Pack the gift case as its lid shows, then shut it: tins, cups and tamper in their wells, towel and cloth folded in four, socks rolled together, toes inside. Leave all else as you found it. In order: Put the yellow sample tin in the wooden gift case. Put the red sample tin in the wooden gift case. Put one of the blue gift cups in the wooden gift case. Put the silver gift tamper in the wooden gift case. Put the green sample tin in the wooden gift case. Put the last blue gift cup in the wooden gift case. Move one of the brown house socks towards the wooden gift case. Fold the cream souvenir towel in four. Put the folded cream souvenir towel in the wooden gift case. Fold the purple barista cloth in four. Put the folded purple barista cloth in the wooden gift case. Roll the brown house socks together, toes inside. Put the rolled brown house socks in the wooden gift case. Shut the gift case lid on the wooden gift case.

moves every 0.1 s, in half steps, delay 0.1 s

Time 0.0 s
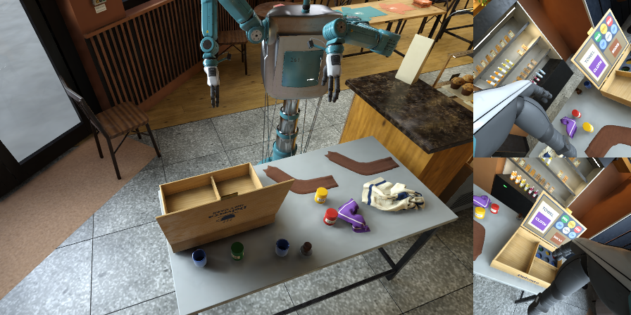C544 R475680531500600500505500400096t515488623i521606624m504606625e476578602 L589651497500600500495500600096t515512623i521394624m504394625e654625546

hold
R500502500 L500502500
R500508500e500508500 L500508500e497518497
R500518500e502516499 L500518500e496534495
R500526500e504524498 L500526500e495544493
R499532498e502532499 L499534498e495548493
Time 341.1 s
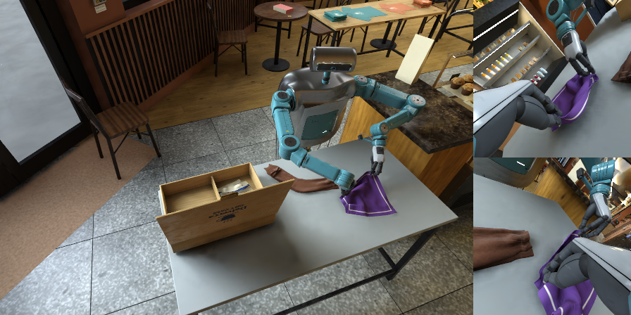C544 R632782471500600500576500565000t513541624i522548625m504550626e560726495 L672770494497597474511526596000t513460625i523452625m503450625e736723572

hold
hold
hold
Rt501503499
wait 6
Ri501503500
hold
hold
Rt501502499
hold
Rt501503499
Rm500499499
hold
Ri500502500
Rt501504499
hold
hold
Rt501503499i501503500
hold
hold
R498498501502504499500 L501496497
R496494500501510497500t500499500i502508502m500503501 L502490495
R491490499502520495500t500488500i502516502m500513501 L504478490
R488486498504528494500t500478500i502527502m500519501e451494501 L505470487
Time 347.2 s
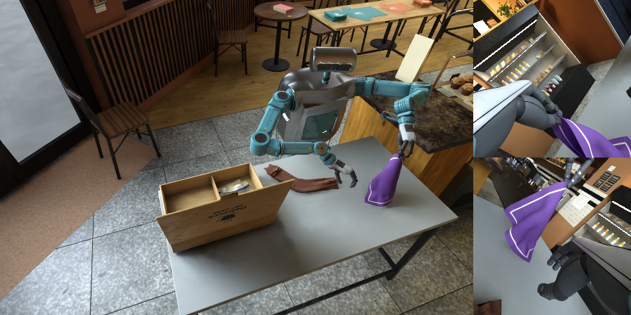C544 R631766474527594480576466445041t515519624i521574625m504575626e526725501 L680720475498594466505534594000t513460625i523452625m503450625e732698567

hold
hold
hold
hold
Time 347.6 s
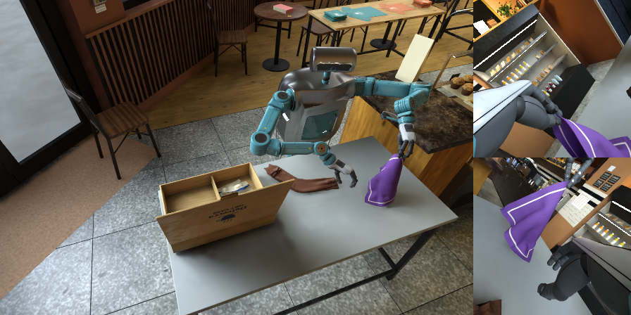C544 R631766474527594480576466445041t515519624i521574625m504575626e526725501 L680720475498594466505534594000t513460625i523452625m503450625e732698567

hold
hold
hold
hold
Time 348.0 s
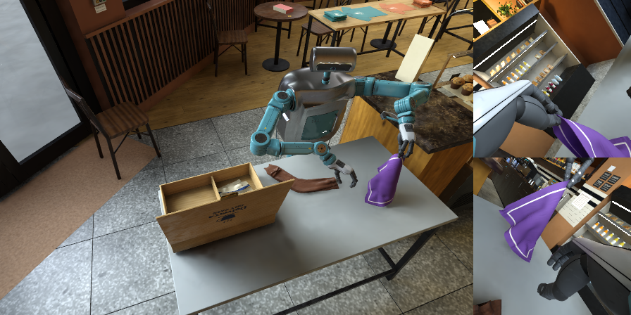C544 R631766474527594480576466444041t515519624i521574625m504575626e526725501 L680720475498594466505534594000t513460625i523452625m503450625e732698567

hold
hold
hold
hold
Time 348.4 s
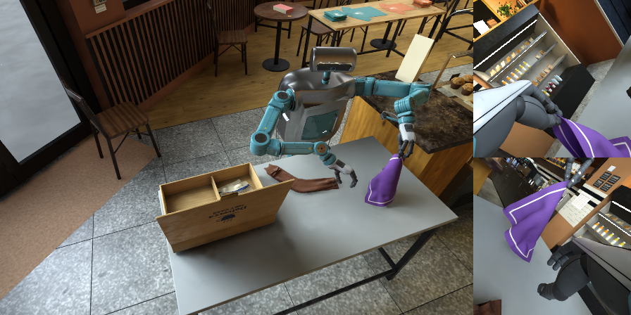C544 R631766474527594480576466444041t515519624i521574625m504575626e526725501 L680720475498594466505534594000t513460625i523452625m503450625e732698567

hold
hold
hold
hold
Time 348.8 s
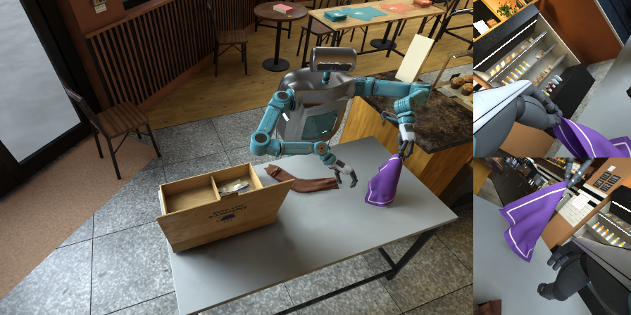C544 R631766474527594480576466445041t515519624i521574625m504575626e526725501 L680720475498594466505534594000t513460625i523452625m503450625e732698567

hold
hold
hold
hold
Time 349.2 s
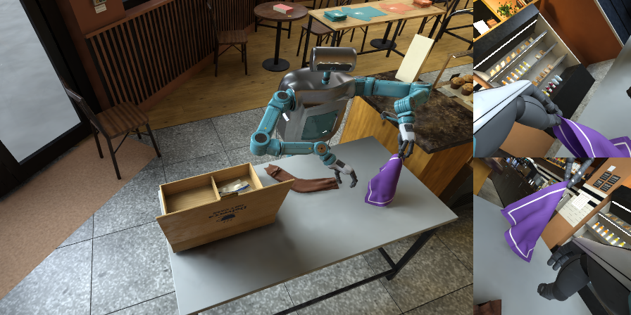C544 R631766474527594480576466445041t515519624i521574625m504575626e526725501 L680720475498594466505534594000t513460625i523452625m503450625e732698567

hold
hold
hold
hold
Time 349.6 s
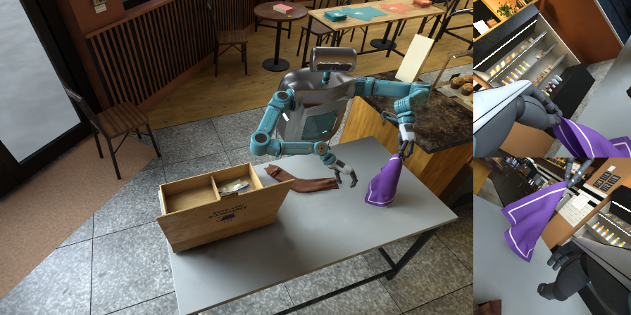C544 R631766474527594480576466445041t515519624i521574625m504575626e526725501 L680720475498594466505534594000t513460625i523452625m503450625e732698567

hold
hold
hold
hold
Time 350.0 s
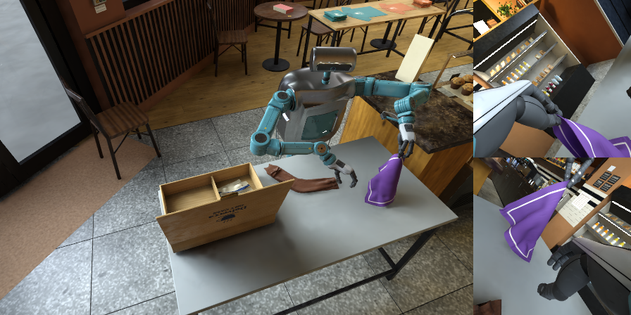C544 R631766474527594480576466445041t515519624i521574625m504575626e526725501 L680720475498594466505534594000t513460625i523452625m503450625e732698567

hold
hold
hold
hold
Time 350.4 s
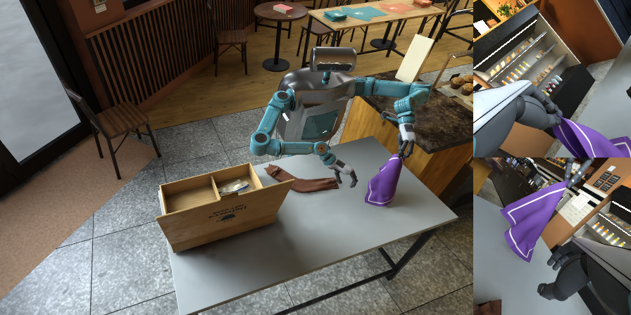C544 R631766474527594480576466445041t515519624i521574625m504575626e526725501 L680720475498594466505534594000t513460625i523452625m503450625e732698567

hold
hold
hold
hold
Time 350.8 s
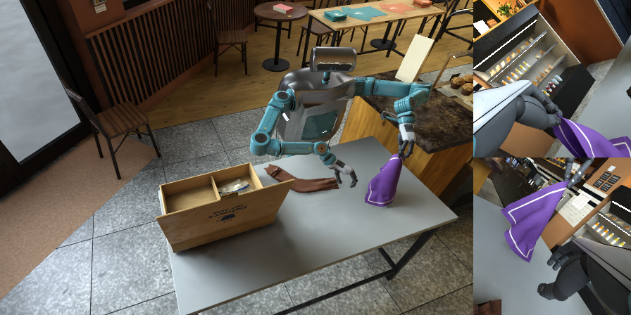C544 R631766474527594480576466445041t515519624i521574625m504575626e526725501 L680720475498594466505534594000t513460625i523452625m503450625e732698567

hold
hold
hold
hold
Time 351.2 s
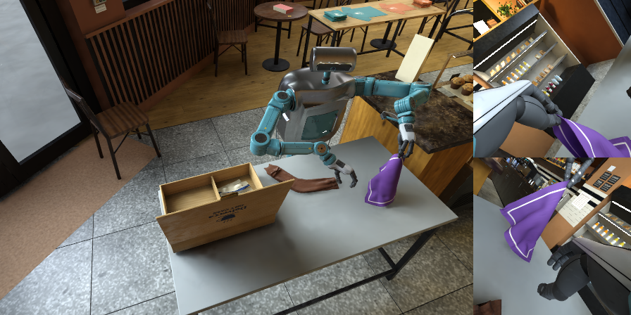C544 R631766474527594480576466445041t515519624i521574625m504575626e526725501 L680720475498594466505534594000t513460625i523452625m503450625e732698567

hold
hold
R505498507496498502500i500499500m500498500
R511498515493496505500t500502500i500498500m500498499
R520496528487492512500t501508499i499494499m500496499
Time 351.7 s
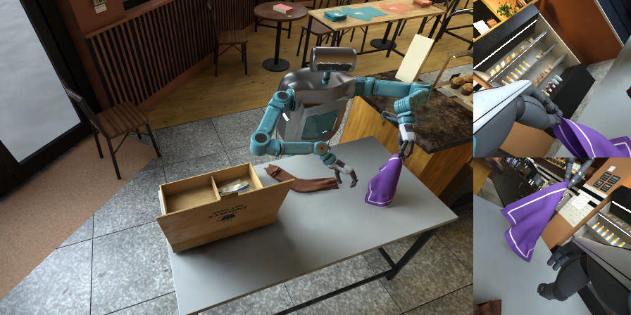C544 R631766475527594479576466445040t515519624i521574625m504574626e526725501 L680720475498594466505534594000t513460625i523452625m503450625e732698567

R529494540483486518500t500501501i500499500m500499500
R535494548481484521500t501507499i500495499m500497499
R537494552479484522500t500498500i500502500m500501500e561482479
R538492549476484521500e566478482
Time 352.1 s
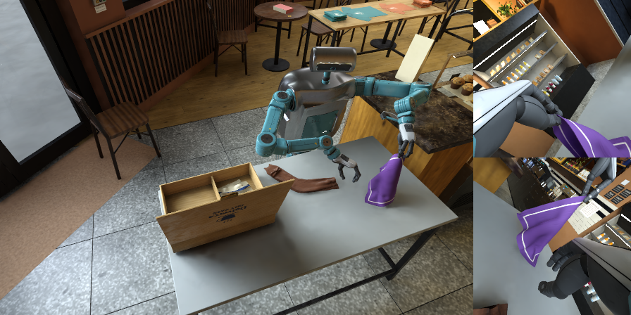C544 R636765481520594472583469454034t515522624i521570625m504572625e534724498 L680720475498594466505534594000t513460625i523452625m503450625e732698567

R538494549477484523500
R537494552479484522500
R538494551479484522500 L500500500
R542494550478484520500
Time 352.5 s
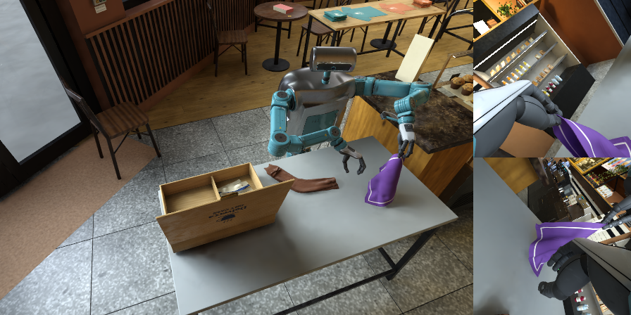C544 R644763492508590456593478471035t515522624i521572625m504572625e549719494 L680720475498594466505534594000t513460625i523452625m503450625e732698567

R548494549475486519500
R555496549475490517500e606478510
R560496547472492516500e612478519
R565496547471492514500e609482529
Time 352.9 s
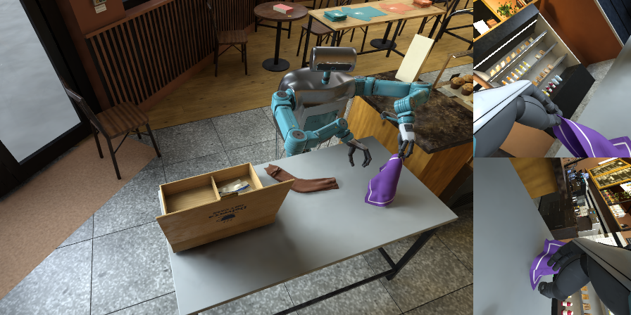C544 R653762501501582443598486483035t515521624i521572625m504572625e569716494 L680720475498594466505534594000t513460625i523452625m503450625e732698567

R565496547471492514500e604490537
R563496543473492513500e593510542
R560500536475492513500e575532540
R553502519478492509500e553538534 L500500500
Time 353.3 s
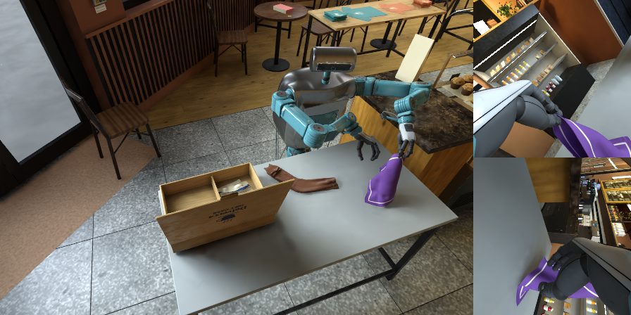C544 R668760512496566425600496491035t515521624i521572625m504572625e592714502 L680720475498594466505534594000t513460625i523452625m503450625e732698567

R545504505483494505500e534536525
R537508491488494503500e517534515
R532512483492496501500e506534510
R522508485494496500500e500528506
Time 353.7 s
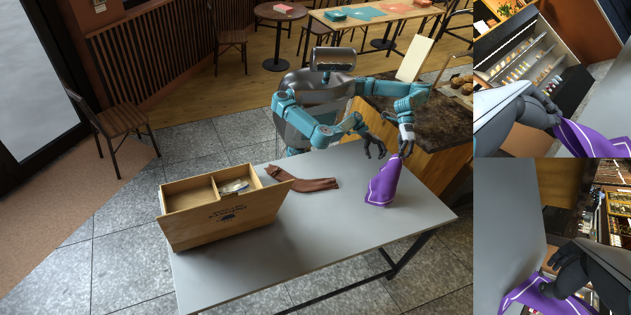C544 R678761513497556417600500496036t515521624i521572625m504572625e600722508 L680720475498594466505534594000t513460625i523452625m503450625e732698567

R514504492e499520503
hold
R502502499499500498500
R500500500
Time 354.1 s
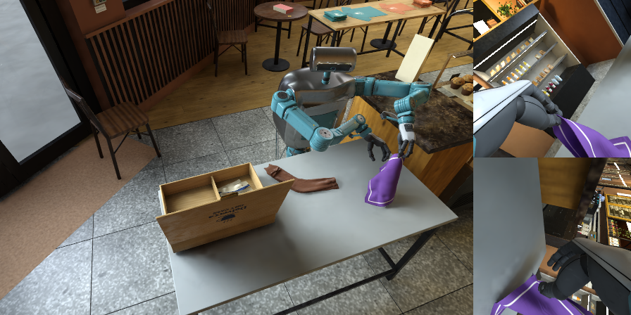C544 R682762511498553416600501498036t515521624i521572625m504572625e601726509 L680720475498594466505534594000t513460625i523452625m503450625e732698567

hold
hold
hold
R500504496e496508500
R500508489e490518497
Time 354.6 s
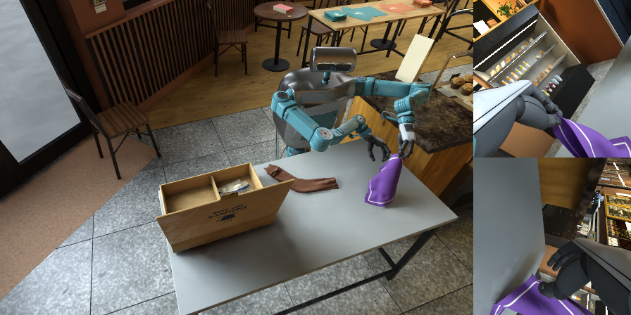C544 R682762511498553415600500497036t515521624i521572625m504572625e601726509 L680720475498594466505534594000t513460625i523452625m503450625e732698567

R499512481e486528497
R500516474e482536499
R501518471e480540499
R501518471e481540501
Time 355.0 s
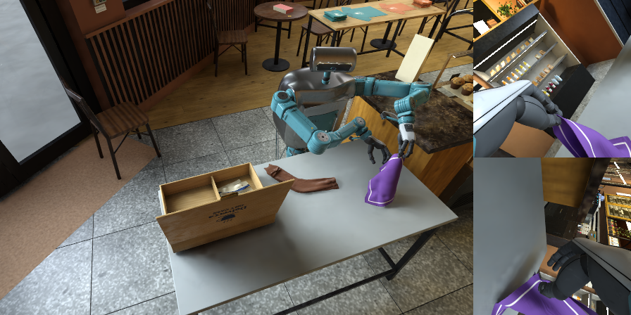C544 R682764507498553415600500497036t515521624i521572625m504572625e598732509 L680720475498594466505534594000t513460625i523452625m503450625e732698567

R499520472e481536501
R499518472e484522498
R500514478e488510498
R500510485
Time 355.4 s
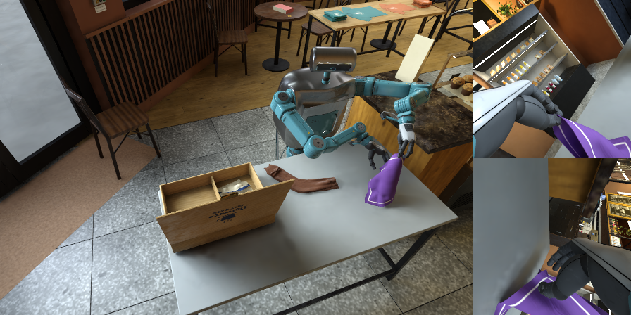C544 R682768501498553415600500497036t515521624i521572625m504572625e594739509 L680720475498594466505534594000t513460625i523452625m503450625e732698567

hold
hold
hold
hold
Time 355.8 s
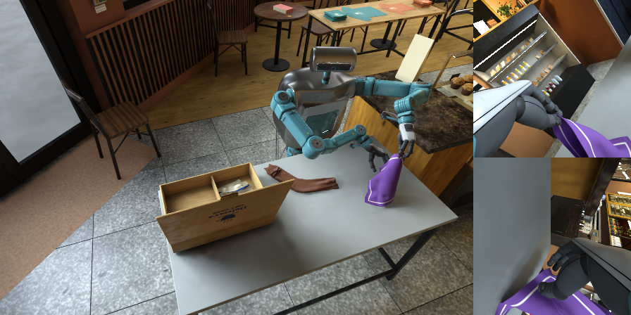C544 R682770499498553415600500497036t515521624i521572625m504572625e594739509 L680720475498594466505534594000t513460625i523452625m503450625e732698567

hold
Rt500502500i500499500m500498500
Rt500504500i500496500m500495500
hold
Rt500503500i500496500m500495500
Rt500503500i500496500m500495500
Rm500495500
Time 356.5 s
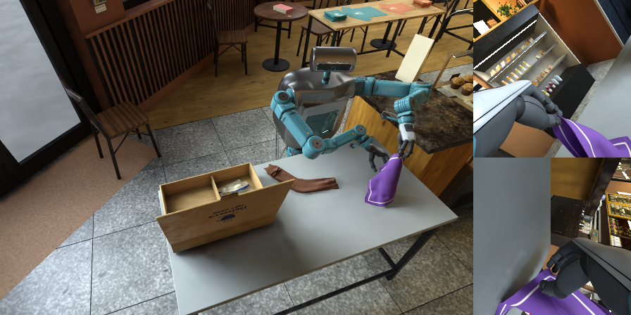C544 R682770499498553415600500497028t515525624i521568625m504568625e594739509 L680720475498594466505534594000t513460625i523452625m503450625e732698567

Rt500502500i500496500m500495500
Rt500503500i500496500m500495500
Ri500496500m500495500
Rt500503500i500496500m500495500
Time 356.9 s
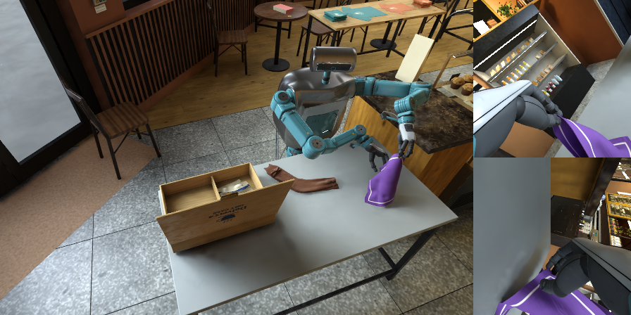C544 R682770499498553415600500497019t516528624i521563625m504561625e594739509 L680720475498594466505534594000t513460625i523452625m503450625e732698567

Rt500503500i500496500m500495500
Rt499503500i500496500m500495500
Rt499503500i500496500m500495500
Rt500503500i500496500m500496500
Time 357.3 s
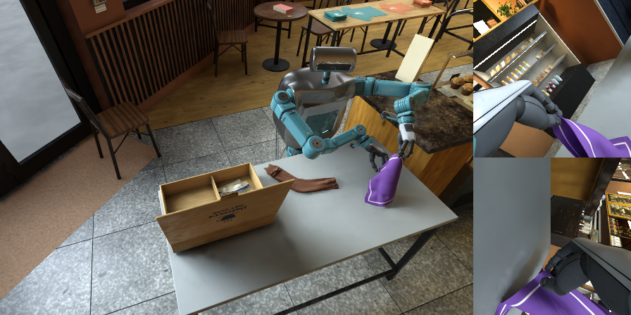C544 R682770499498553415600500497010t515531624i521558625m504555625e594739509 L680720475498594466505534594000t513460625i523452625m503450625e732698567

Rt500504500i500496500
Ri500495500m500497500
Rt500504500i500495500m500495500
Rt500504501i500495500
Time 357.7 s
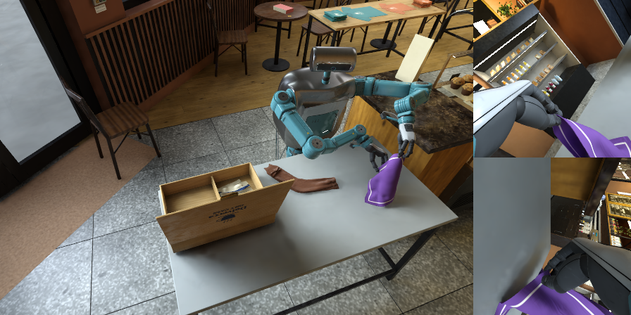C544 R682770499498553415600500497002t515535624i521554625m504551625e594739509 L680720475498594466505534594000t513460625i523452625m503450625e732698567

Ri500495499
Rt500506500
Rt500508499i500496499
Ri500499500
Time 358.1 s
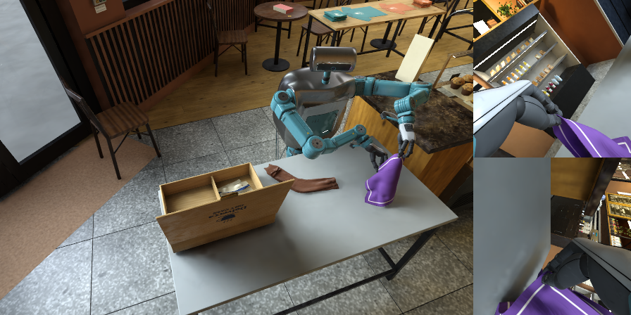C544 R682770499498553415600500497000t515536626i521550626m503548626e594739509 L680720475498594466505534594000t513460625i523452625m503450625e732698567

Rt501512496i499493497m501496497
Rt501519493i498488495m501493496
Rt502524490i498484493m501491495
hold
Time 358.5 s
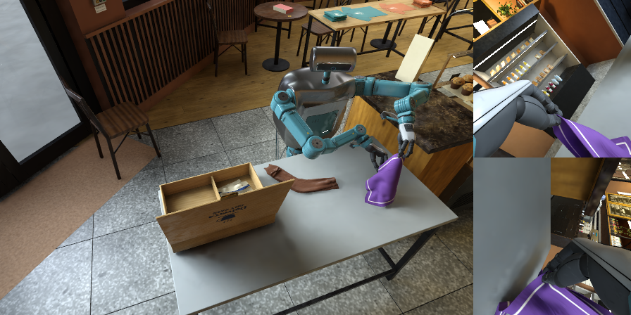C544 R682770499498553415600500497000t515538625i521550626m504549626e594739509 L680720475498594466505534594000t513460625i523453625m503450625e732698567

hold
hold
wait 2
R500494504502498499500 L503500501500502500500
R500488511504496500500 L504498500502506499500
